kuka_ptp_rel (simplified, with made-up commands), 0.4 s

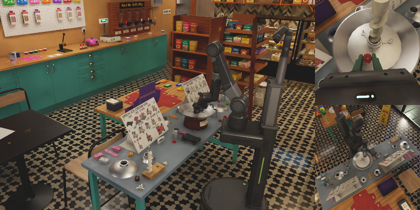R joints 14 38 138 -132 35 -5, 385 -132 166, 33 -52 -79, -84 -54 0, 27. Torso joints 531. Base. Camera 130 1826 1093, 26 -87 -41, -96 -29 0

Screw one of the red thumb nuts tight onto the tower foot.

PTP_REL {A1 -0.21, A2 0.31, A3 -0.07, A4 -0.02, A5 0.17, A6 0.29}
GRIP(0.0)
